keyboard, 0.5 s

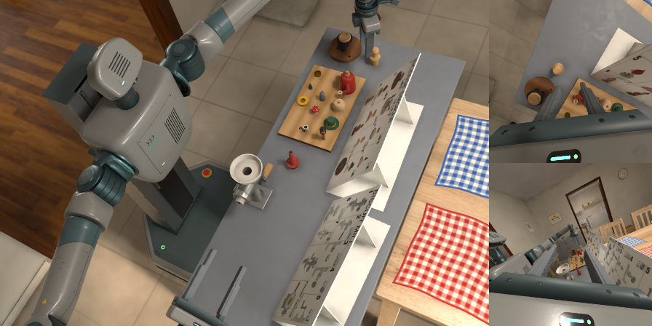R -254 1086 336, 46 0 89, 74 55 -39, 70. L 160 1352 1144, 0 100 -3, 16 -3 -99, 50. Base. Camera 2275, -17 86 47, 98 19 0

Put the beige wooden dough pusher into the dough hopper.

L> d25 f16 w29 i1
